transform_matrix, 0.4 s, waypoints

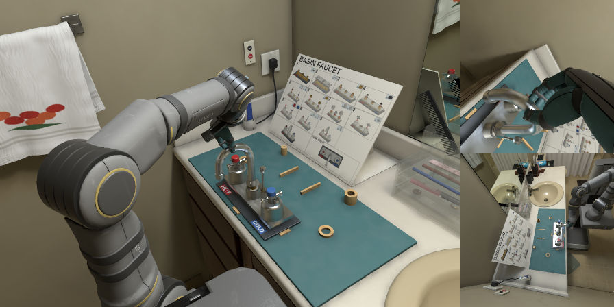R 311 -291 215, 0 -22 -98, 100 2 0, 12, tips 12 29 104, 19 54 105, 6 54 105. Base. Camera -302 -14 630, 77 -35 -54, -47 -87 -11
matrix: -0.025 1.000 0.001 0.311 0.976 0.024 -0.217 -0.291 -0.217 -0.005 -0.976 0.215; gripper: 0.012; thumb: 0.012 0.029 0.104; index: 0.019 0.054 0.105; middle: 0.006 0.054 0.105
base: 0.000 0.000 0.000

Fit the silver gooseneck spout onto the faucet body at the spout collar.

matrix: -0.024 1.000 0.001 0.311 0.976 0.023 -0.218 -0.291 -0.218 -0.005 -0.976 0.203; gripper: 0.000; thumb: 0.015 0.058 0.090; index: 0.017 0.038 0.099; middle: 0.005 0.039 0.098
